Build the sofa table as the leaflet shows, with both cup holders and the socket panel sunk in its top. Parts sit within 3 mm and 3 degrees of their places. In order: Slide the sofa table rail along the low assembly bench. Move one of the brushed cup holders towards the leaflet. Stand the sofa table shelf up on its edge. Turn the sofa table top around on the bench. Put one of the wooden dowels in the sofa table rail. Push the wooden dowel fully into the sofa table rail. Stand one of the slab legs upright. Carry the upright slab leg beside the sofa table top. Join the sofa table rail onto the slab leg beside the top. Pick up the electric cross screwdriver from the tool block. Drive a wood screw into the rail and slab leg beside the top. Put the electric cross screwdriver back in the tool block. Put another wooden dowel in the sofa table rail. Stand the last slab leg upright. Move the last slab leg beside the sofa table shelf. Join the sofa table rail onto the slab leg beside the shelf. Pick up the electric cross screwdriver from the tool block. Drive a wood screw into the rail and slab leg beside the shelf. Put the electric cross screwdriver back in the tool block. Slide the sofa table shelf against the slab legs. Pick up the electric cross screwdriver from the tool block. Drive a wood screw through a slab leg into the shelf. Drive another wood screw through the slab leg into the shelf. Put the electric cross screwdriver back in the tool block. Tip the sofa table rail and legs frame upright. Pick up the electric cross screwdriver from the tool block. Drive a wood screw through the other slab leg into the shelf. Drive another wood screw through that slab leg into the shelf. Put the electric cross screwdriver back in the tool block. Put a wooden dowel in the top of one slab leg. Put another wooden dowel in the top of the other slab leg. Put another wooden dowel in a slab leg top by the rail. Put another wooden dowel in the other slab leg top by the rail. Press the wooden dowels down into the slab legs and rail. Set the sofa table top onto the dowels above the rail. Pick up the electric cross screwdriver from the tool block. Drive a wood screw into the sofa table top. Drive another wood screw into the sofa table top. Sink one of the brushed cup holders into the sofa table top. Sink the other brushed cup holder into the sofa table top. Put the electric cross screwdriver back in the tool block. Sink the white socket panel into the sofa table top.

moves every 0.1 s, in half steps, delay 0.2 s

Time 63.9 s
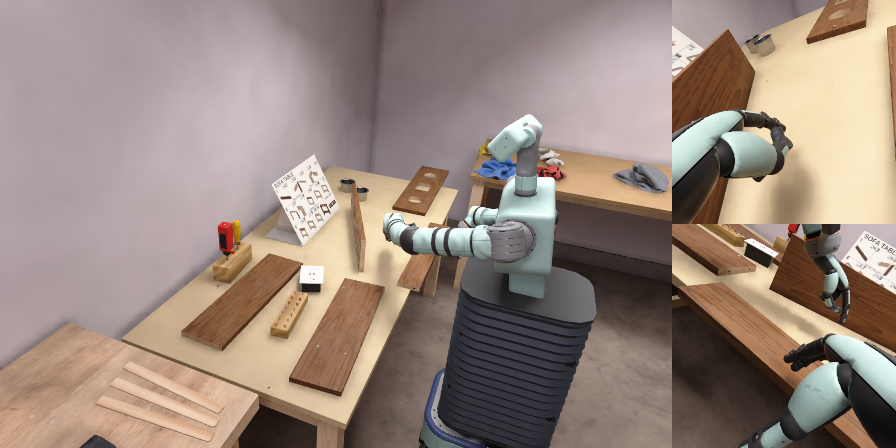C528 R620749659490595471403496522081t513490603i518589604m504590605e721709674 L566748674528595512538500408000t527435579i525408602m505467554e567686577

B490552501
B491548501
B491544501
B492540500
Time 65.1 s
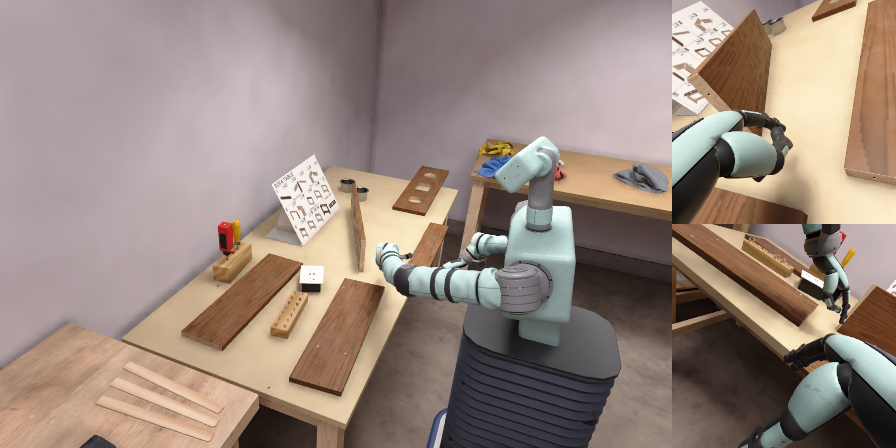C528 R609749605490595471403496522081t513490603i518589604m504590605e710709621 L554748621528595512539500408000t527435579i525408602m505467554e556686523

B506510500
B511519500
B516529500
B520537500
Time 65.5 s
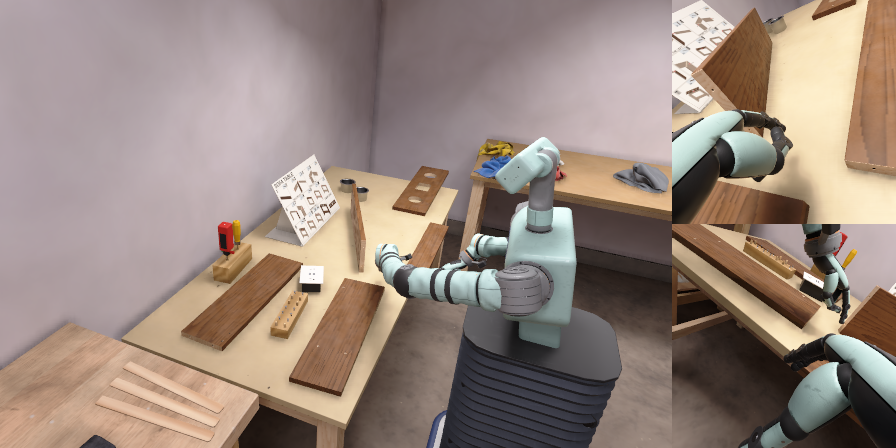C528 R608749604489595470403496522081t513490603i518589604m504590605e708709618 L553748619528595512538500408000t527435579i525408602m505467554e554686521

B524545500
B527550501
B529554501
B530556500
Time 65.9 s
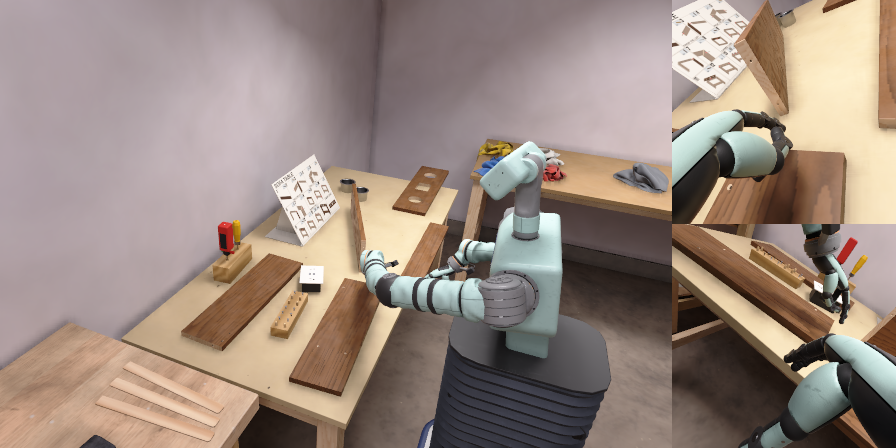C528 R593749591490595470403496522081t513490603i518589604m504590605e693710607 L538748607528595512539500408000t527435579i525408602m505467554e539686509

B530557500
B529555501
B528552501
B525547500
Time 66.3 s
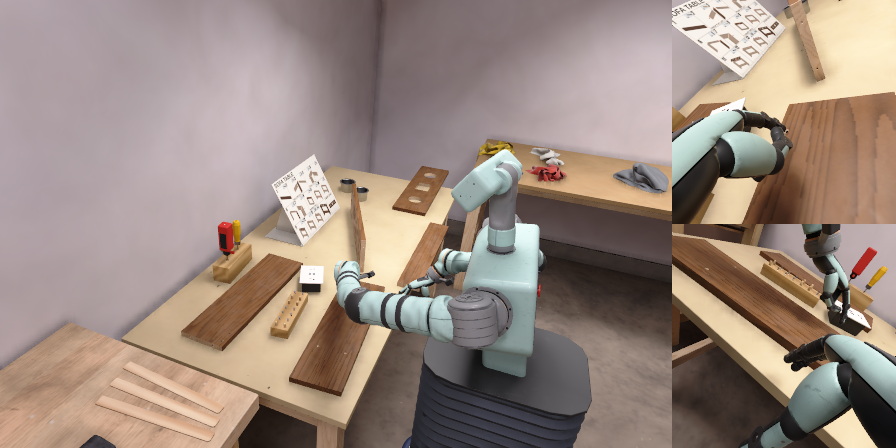C528 R571749574490595470402496522081t513490603i518589604m504590605e672710589 L516748589528595512539500408000t527435579i525408602m505467554e518686491

B522540500
B518532500
B513524500
B507514500
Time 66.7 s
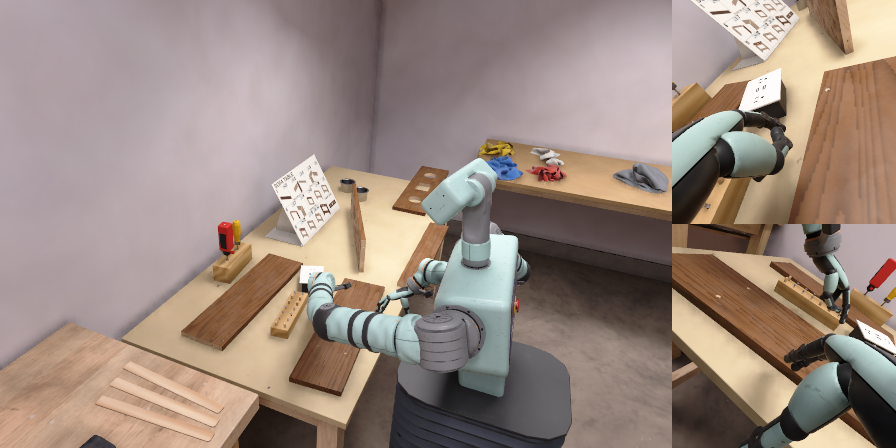C528 R552749558490595471402497522081t513490603i518589604m504590605e653709574 L497748573528595512539500408000t527435579i525408602m505467554e499686476

hold
hold
hold
hold
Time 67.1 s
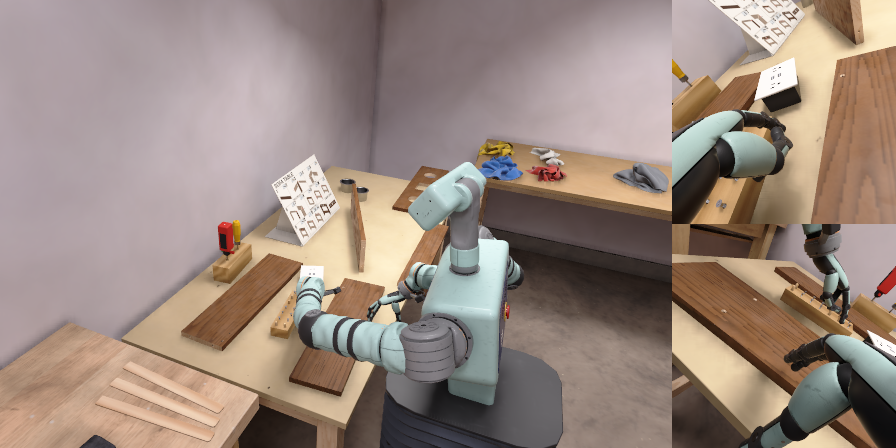C528 R546748553490595471402497522081t513490603i518589604m504590605e647709569 L491748568528595512539500408000t527435579i525408602m505467554e493686471

hold
hold
hold
hold
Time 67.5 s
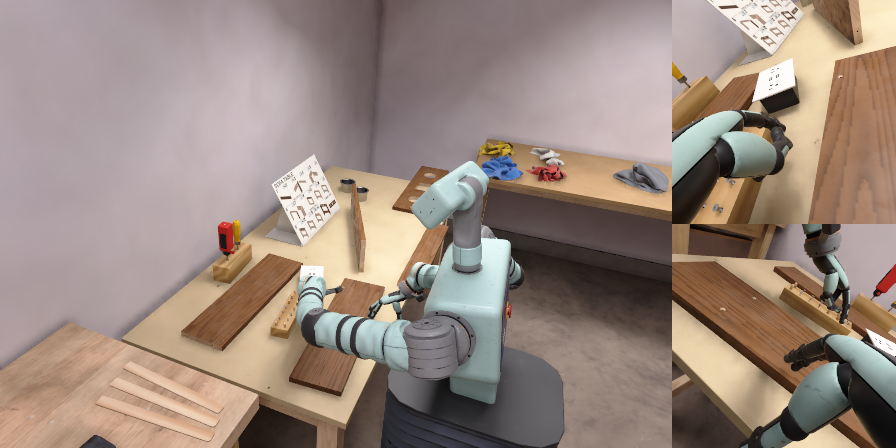C528 R547749553490595470402496522081t513490603i518589604m504590605e647709569 L492748569528595512539500408000t527435579i525408602m505467554e493686471

hold
hold
B502500500
B511498498
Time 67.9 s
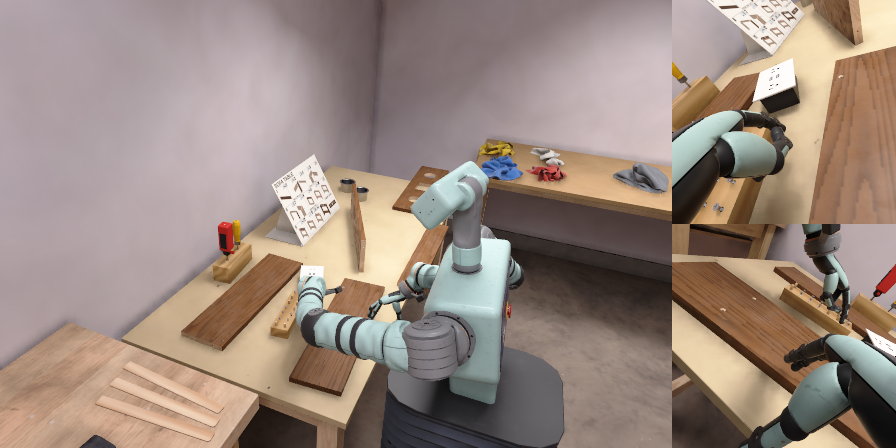C528 R547749553490595470402496522081t513490603i518589604m504590605e647709569 L492748569528595512539500408000t527435579i525408602m505467554e493686471

B523496495
B527496494
B520497496
hold
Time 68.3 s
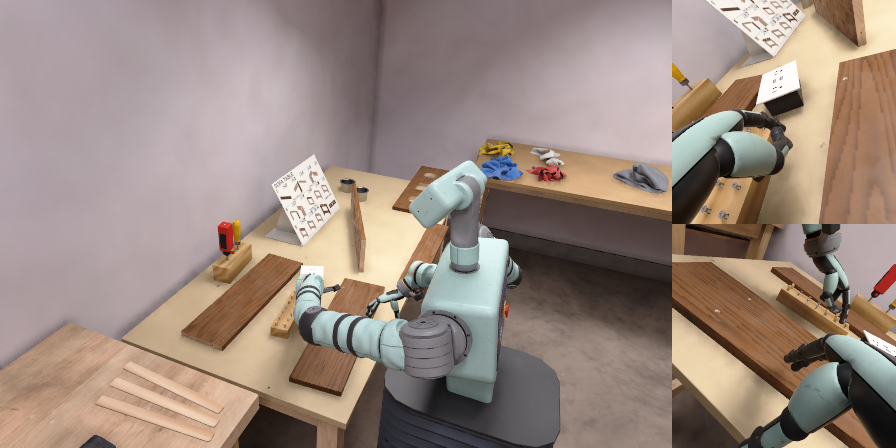C528 R544748556489595471403496522081t513490603i518589604m504590605e643709571 L489747571528595512538501408000t527435579i525408602m505467554e489686474

hold
hold
hold
hold
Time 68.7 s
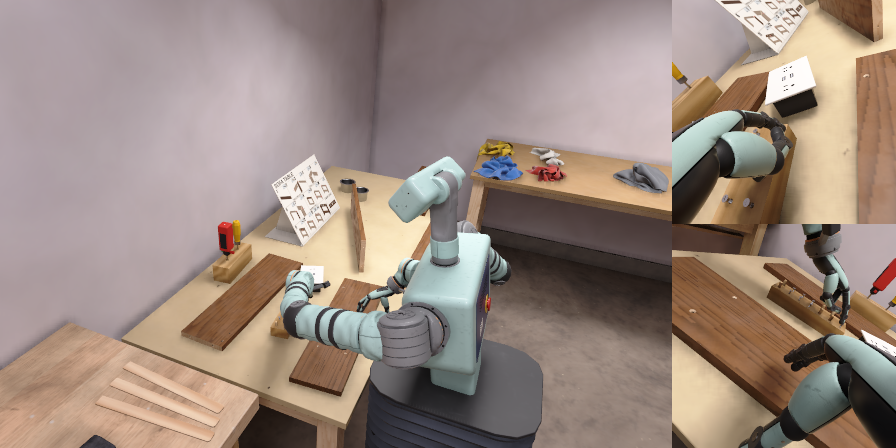C528 R538749560490595471403497523081t513490603i518589604m504590605e640709573 L484748576528595512537500407000t527435579i525408602m505467554e484685477

hold
hold
hold
hold
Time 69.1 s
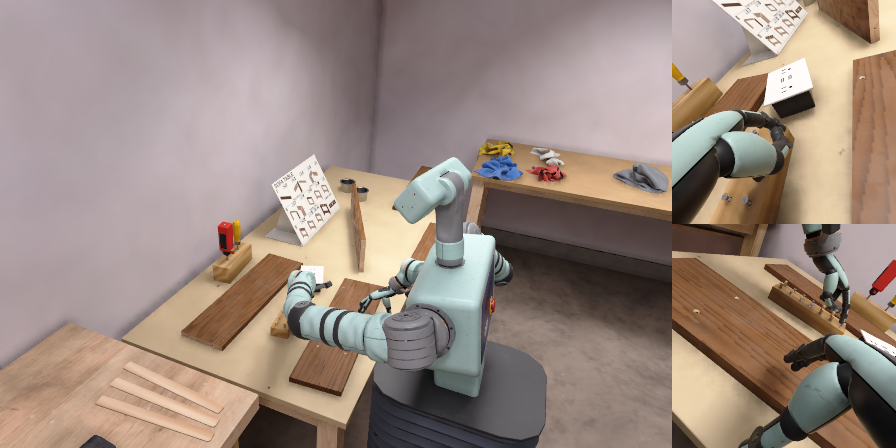C528 R539749560490595470403497523081t513490603i518589604m504590605e640709574 L484748575529595512538500407000t527435579i525408602m505467554e485686478

hold
R494498500500498500500t499510501i500495501m500495500 L495492490500498500500
R486496504502496501500t499515501i500490501m500489500 L490486480499496502500
R479494508504494501500t500515501i500488501m500488500 L484476463501492504500
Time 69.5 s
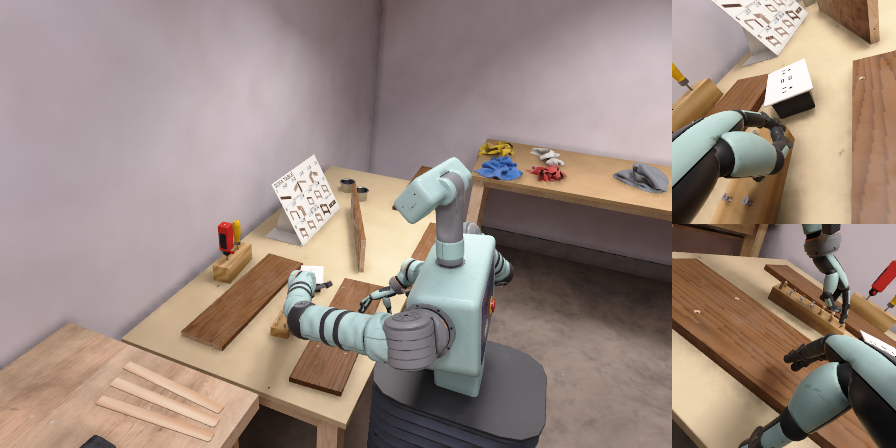C528 R539749559489595471403496523081t513490603i518589604m504590605e640709573 L485748575528595512537500407000t527435579i525408602m505467554e484686478

R472494510506490502500t500512500i500488500m500488500 L481468450500488506500
R462494513505486504500t500513500i500489500m500488500 L472460436500486506500
R455492517507484504500t500513500i500489500m500488500 L465452428499484508500
R450492519507484504500t500513500i500489500m500488500 L463450421497482510500
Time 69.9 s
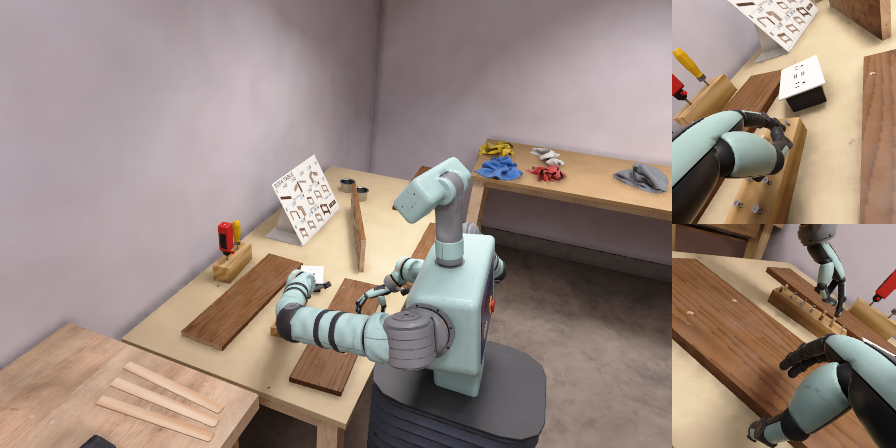C528 R535748561490595472402495519061t513505605i518577606m504578605e635710578 L482745570525596513542501409000t527435579i525408602m505467554e477682470

R448494519507484504500t500510500i500488500m500488500 L461448418497480510500
R448492519509484505500t500503500m500489500 L461448418499480508500
R450490519509484505500t500503500i500494500m500495500e445502528 L461448418499480508500e477460427
R450492519507484504500i500498499m500500499e445502526 L462448416497480510500
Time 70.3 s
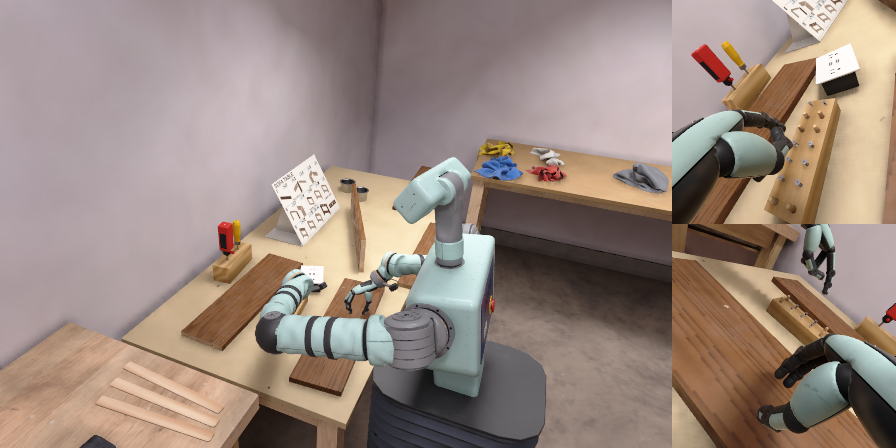C528 R523748566491597476400492505028t513521605i518561606m504561605e623711588 L472733552515598516555505417000t527435579i525408602m505467554e468676453

R450492519507484504500t501508498i500494498m500499499e443498526 L461448418497482510500
R448492519507482504500t500501500i500498500m500499500 L461448418497482510500
R448492519507482504500t500506498i500495499m500497500 L459446418497480510500
R449492521509484505500t501512496i500492498m500495499 L459448418497480510500
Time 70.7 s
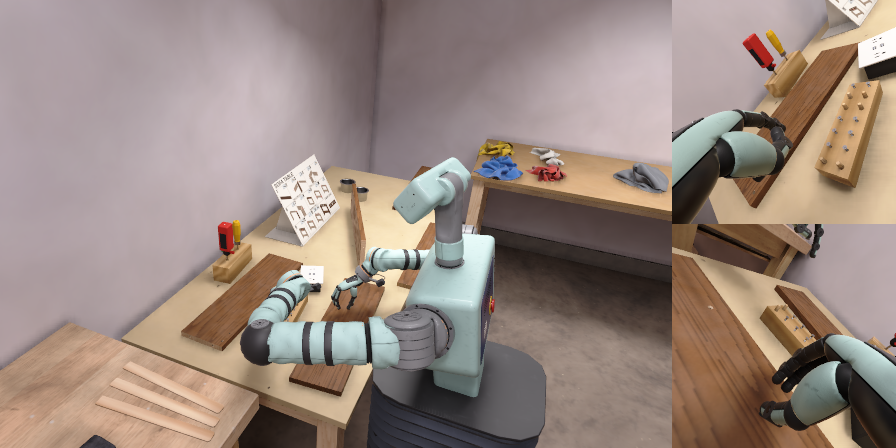C528 R511747571490598480401489492018t513525604i518555605m504557605e611710595 L463723534505598517567509426000t527435579i525408602m505467554e464667436

R449492521509484505500t500497501i500502501m500499501 L461448418499480510500
R450492519507484504500m500501501 L461448418499480510500
R450492519506484506500 L461450418497480510500
R450492519508484507500i500502500 L461448420497480510500
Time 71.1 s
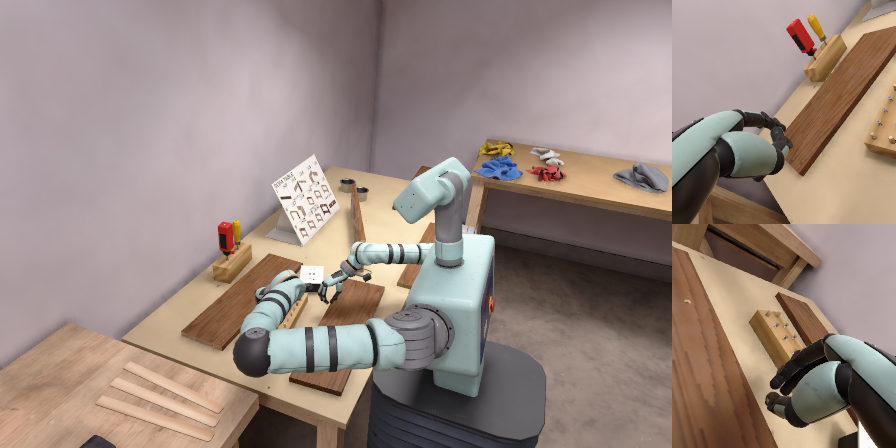C528 R499746576490598485404486477006t514532602i518549604m504553605e598709599 L453711516495598517576515437000t527435579i525408602m505467554e464659420

R450492519509484505500t500499500e442502498 L459448419497480510500e524458440
R450492518507484504500 L461450420499480508500
R452492518507484504500 L464452423499482508500
R461492517507486504500 L468458435498484508500
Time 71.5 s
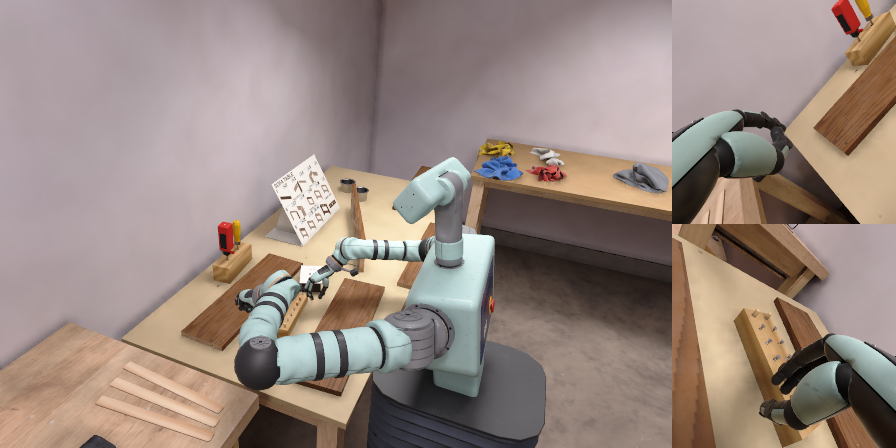C528 R487745581488599488408485464018t513524605i518554605m504554606e586708600 L444700498485598514584520449000t527435579i525408602m505467554e469650405

R468494513505490504500 L475464448498486508500
R478496510504494501500 L484474463498490506500
R487496506504496501500 L490484478
R495496503 L495490488499498502500
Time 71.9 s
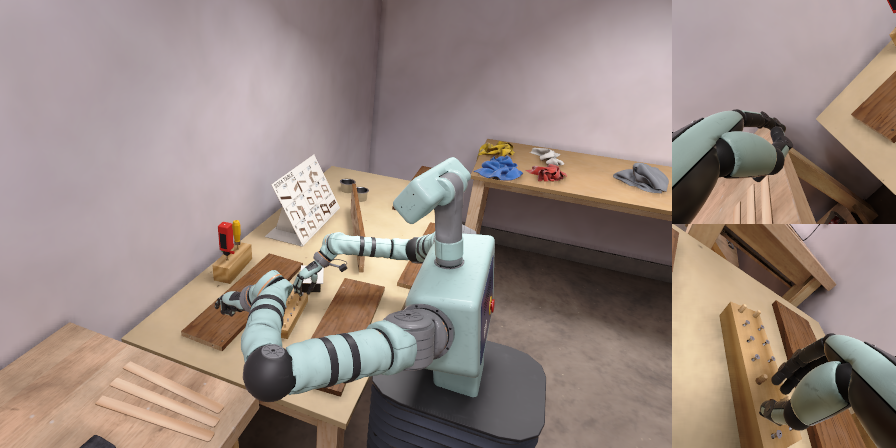C528 R478744585486599491413484454018t513524605i518555605m504555606e576707600 L436691483478597512588525460000t527435579i525408602m505467554e475645395

R500496500
hold
hold
hold
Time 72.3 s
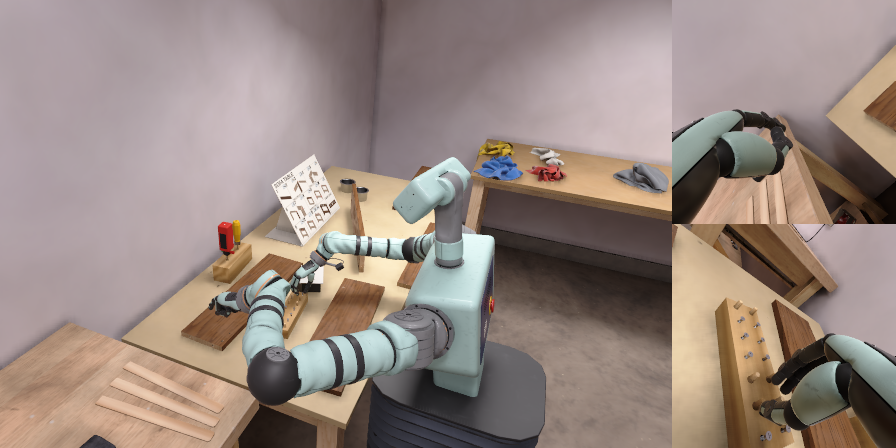C528 R476744586486599492414484452018t513524605i518555605m504555606e573707600 L435689480476596511589526462000t527435579i525408602m505467554e476644393

hold
L502498501
R502498501 L504498501
hold
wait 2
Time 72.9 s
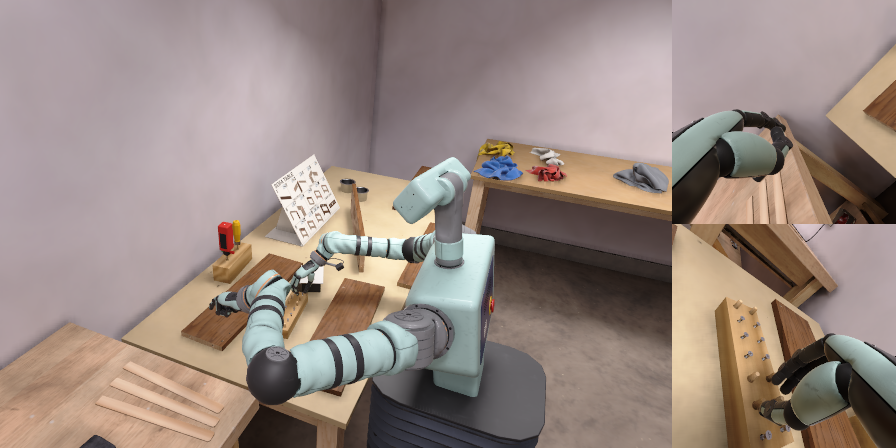C528 R476744586486599492414484452018t513524605i518555605m504555606e574707600 L435690481476597510589526462000t527435579i525408602m505467554e476644393

R503500499
R503506499
R502514501
R502518501
R503516499
